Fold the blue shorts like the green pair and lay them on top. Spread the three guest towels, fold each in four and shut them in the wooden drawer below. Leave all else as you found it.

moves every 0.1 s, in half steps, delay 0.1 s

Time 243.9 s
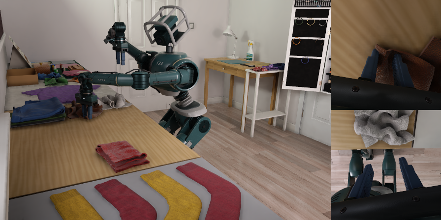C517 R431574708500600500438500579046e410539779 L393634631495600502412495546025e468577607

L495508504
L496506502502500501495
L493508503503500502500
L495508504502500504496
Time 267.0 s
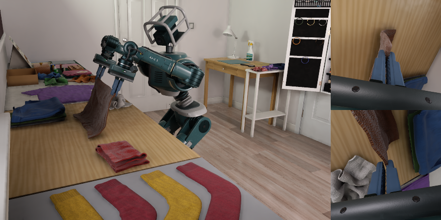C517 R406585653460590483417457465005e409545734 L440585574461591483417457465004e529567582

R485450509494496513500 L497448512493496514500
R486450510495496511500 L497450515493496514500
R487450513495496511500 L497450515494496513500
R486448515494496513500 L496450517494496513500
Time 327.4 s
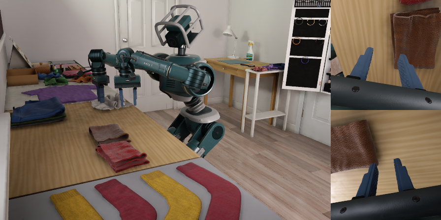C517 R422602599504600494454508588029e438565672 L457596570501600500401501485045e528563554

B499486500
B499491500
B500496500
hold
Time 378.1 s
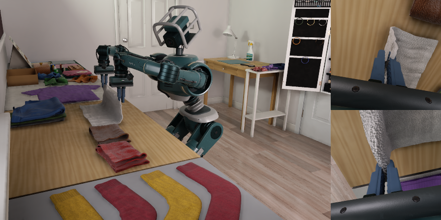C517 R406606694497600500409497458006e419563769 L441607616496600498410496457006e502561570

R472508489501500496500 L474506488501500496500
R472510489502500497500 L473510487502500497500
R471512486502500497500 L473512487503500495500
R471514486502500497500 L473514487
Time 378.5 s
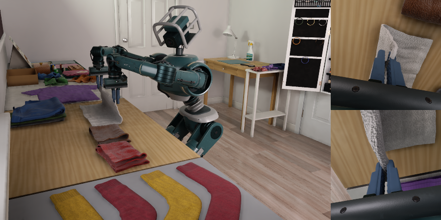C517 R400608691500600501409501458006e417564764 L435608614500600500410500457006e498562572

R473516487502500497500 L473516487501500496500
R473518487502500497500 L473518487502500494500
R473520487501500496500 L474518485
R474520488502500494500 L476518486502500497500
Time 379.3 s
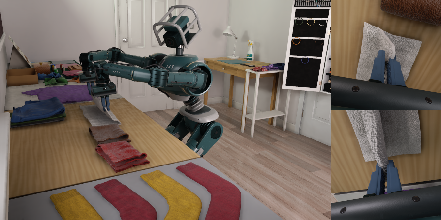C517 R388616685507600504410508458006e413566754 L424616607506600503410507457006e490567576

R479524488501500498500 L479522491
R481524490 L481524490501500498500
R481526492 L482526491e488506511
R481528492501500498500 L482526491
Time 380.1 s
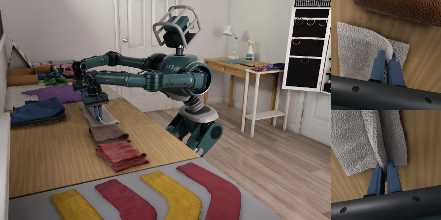C517 R380628681509599505410510458006e410571746 L416628603509600504410510457006e484573581

R491520496 L491518496
hold
hold
hold
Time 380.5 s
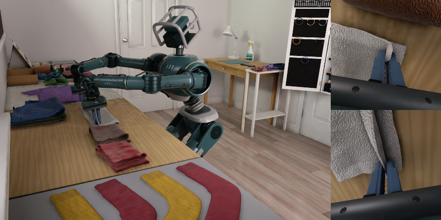C517 R378631680510599505410511458006e410573743 L414631602509599504410510457006e483575583

R500496500499500502496 L499496497499500502496
R500492500499500502505 L498494499499500502505
R498492499499500502500 L498494499
R497494498499500502506 L498494499499500502506
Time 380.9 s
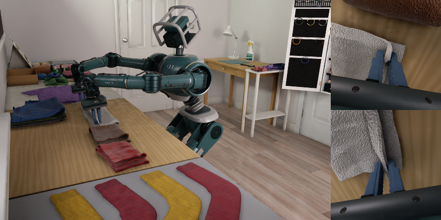C517 R378630680509600504410510458011e410573744 L414630602508600504410509457011e483575583

R497494498499500502500 L498494499
R498494499498500503505 L498496499501500503505
R497496498 L497498498
R497496498499500502506 L497498498499500502506
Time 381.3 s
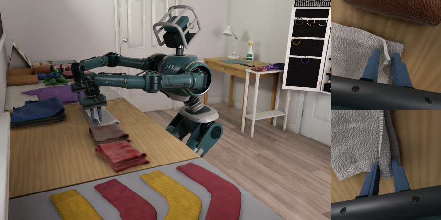C517 R378629679507600503410508458022e410573744 L414629602507600504410508457022e483574582

R497496498499500502500 L496498499
R494498498499500502504e501492498 L494498498499500502504
R492500497499500504500 L493498496498500503500
R492500494498500506500 L492500494498500506500
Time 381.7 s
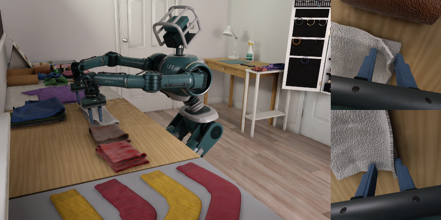C517 R376628679505600502410506458032e410572744 L412628601505600503410506457032e483574583

R487500491496500509500 L486500493496500509500
R479500488494500513500 L477500487494500513500
R471502486493500514500 L472502484493500514500
R468502484493500514500 L469502482493500514500
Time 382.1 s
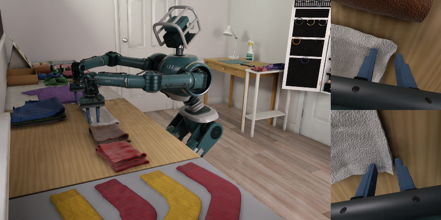C517 R373628677497600499409497458032e410571744 L408628599498600499410497457032e483574582

R471500486493500514500 L471502486493500514500
R477498487494500513500 L476498489494500513500e503492499
R482488491496500509500 L482488491496500509500
R487478494498500506500 L487476494498500506500
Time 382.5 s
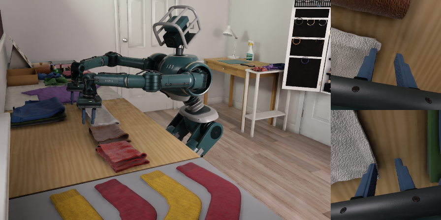C517 R367628674488599494410486458032e410572743 L403628596488599494411486457032e483574582

R492466494497500505500 L493466496497500505500
R495458497 L497458498498500503500
R503456502501500498500 L502456501501500498500
R509458504503500495500 L507456504503500495500
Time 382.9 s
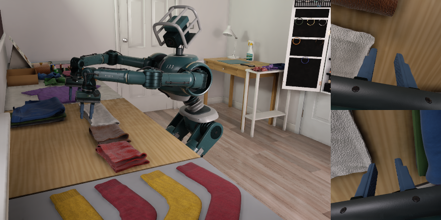C517 R365620673485599493411483458032e410569743 L401620595485599493411483458032e483570583

R516456508503500495500e504474501 L515456510502500494500
R523452513503500492500e507472507 L523452513502500494500
R529448517503500492500 L531448515504500493500
R531452515503500495500 L531452515504500493500
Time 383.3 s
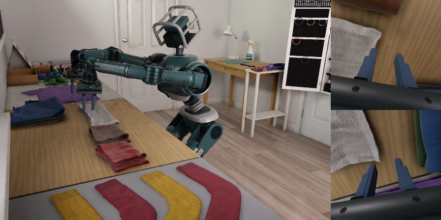C517 R370610675490599495410489458032e411564743 L405610598489599495410488457032e484566583

R519470510502500497500 L519470510
R507490504 L508492503
L500502500
hold
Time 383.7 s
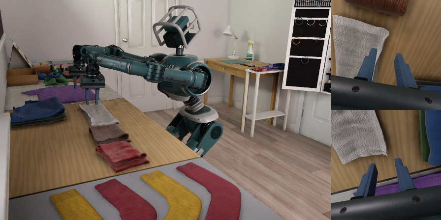C517 R373605677492600496410491458032e412561745 L409605599492600496410491457032e486563582

R500502500500502500500 L503500499
R504506501499512497500 L520498494499500497500e515488488
R508508503499524497503 L539494488e529488474
R509508504499530497500 L547490483501498498500
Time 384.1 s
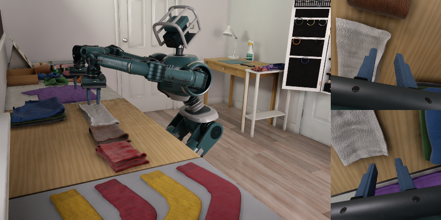C517 R374605677493600497407492464032e412562746 L412604599493600496410492457032e487562581

R508510503499530497500 L549492484
R508512503499528497500 L548492486
R509510504498530496503 L549492484501498498503
R509508504498530496500 L546492485
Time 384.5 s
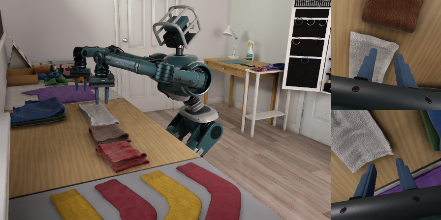C517 R375608678494600497401494486038e412562746 L423602595493600497410492456032e496561574

R509510504499530497500 L546492485
R509510504499528497500e503494507 L546492485499500497500
R508510503499528497503 L549492484
R508510503499530497500 L549492484502498497500
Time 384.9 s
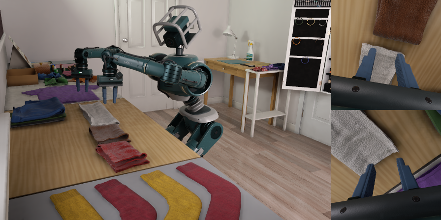C517 R378610679496600498400496508041e412563748 L433601592494600497411494456035e504561568

R509510504499530497500 L548492486
R509510504498530496500 L548492486e543496483
R508510503498528496503 L546492485501500498500e542498484
R508510503499530497500 L547492483e543500485
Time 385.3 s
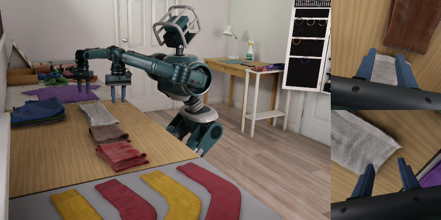C517 R379612680498600497405499531044e412563749 L444599589496600498411495455035e514561564

R509510504499530497500 L546494485501498498503
R509510504499530497500 L549492484499498497500
R508510503499530497504 L549492484
R508510503499528497500 L548492486502500497500
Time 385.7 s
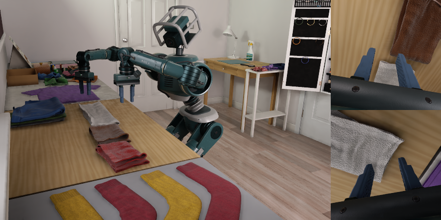C517 R381614680500600497415501552048e412564751 L454597585497600498411496454038e523562561

R511510502499528497500 L548492486
R508510503498530496500 L546492485501498498500
R508508503498530496503 L546492485
R508508503499530497500e503496509 L549492484499498497500
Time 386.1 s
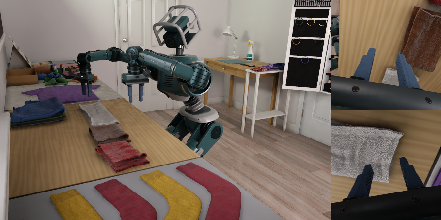C517 R383616681501600496429504570051e413565752 L465596582498600499412498453038e533563559

R509510504499528497500 L549492484
R509510501499528497500 L549492484501500498500
R509510501499530497503 L546492485502500497503
R508510503499530497500 L546492485
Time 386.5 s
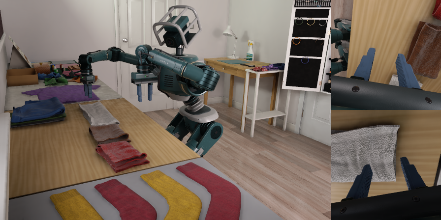C517 R385618681503600495446506584054e413565754 L476594578499600499412499453038e543565558

R507510504498528496500 L545492486501498498500
R506506502498516499500 L527496492
hold
R500500500500500500500
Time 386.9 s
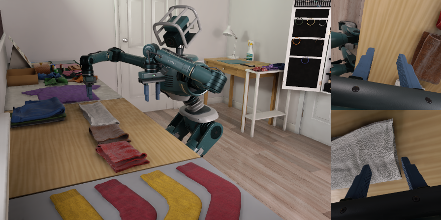C517 R387620682503600493461507592054e413566756 L483593576500600500412500452041e550567558

hold
hold
hold
R498510499 L500500500
R500522500
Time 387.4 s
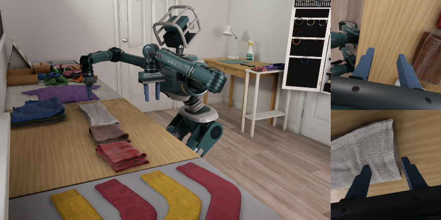C517 R386620682503600493461507592054e413566756 L483593576500600500412500452041e550567558

R500528500
R500526500
R500524500
R500526500e500502500
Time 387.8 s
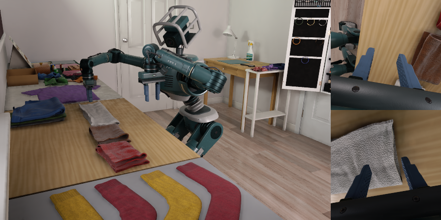C517 R386625682503600493461507592054e413568756 L483593576500600500412500452041e550567558

R500526500
R501524498
R501516498
hold
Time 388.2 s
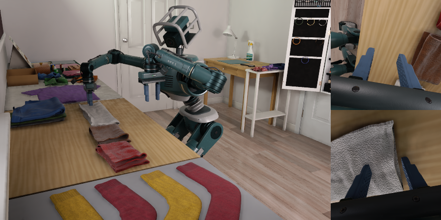C517 R386631682503600493461507592054e413569755 L483593576500600500412500452041e550568558

hold
hold
R499504502
R499508502
R500508500
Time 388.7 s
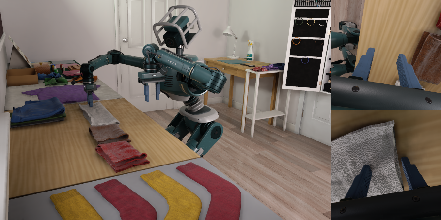C517 R386632682503600493461507592054e412570755 L483593576500600500412500452041e550568558

R500508500501500503500
R500510500
R502510501
R500500500
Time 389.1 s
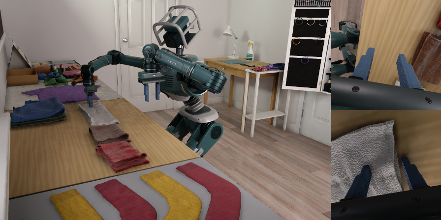C517 R386633682502600493460507592054e412570755 L483593576500600500412500452041e550568558

hold
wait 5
R500504500
hold
R500506500
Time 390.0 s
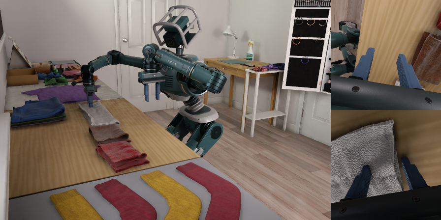C517 R386633682502600493460507592054e412570755 L483593576500600500412500452041e550568558

hold
R500506500
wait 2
R500508500501500498496
R501508498
R502506497500500500493
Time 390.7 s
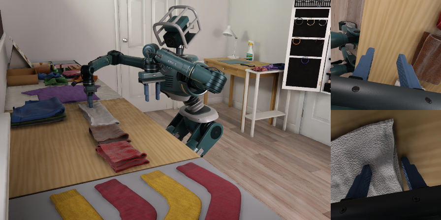C517 R386634681503600493460508592050e412571755 L483593576500600500412500452041e550568558

hold
R501508498500500500495
R502508497
R501508498501500498496
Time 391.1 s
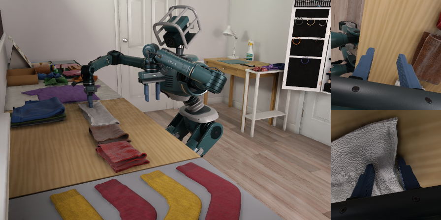C517 R387634681503600492460509591041e412571755 L483593576500600500412500452041e550568558

R502508497
R502506497500500500495
R502508497498500499500
R501508498498500499497
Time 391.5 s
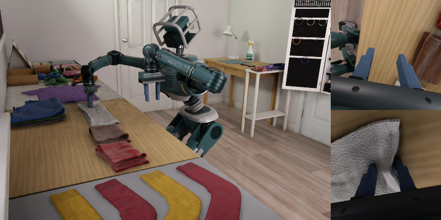C517 R387634680503599491461510591032e412571755 L483593576500600500412500452041e550568558

R502506497
R502508497498500499495
R502508497
R501506498498500499496
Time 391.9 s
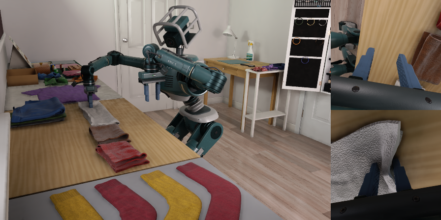C517 R387634679504599488461512591025e412571755 L483593576500600500412500452041e550568558

R502508497497500498500
R502508497497500498495
R502508497497500498500
R502508497495502497495
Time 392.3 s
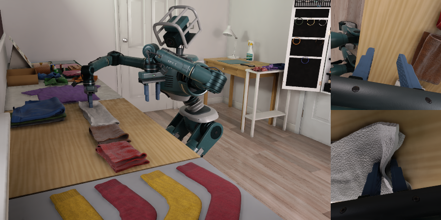C517 R388634678505599485461515591017e412572756 L483593576500600500412500452041e550568558

R502508497
R502506497497500498494
R503506495
R503506495500500500494
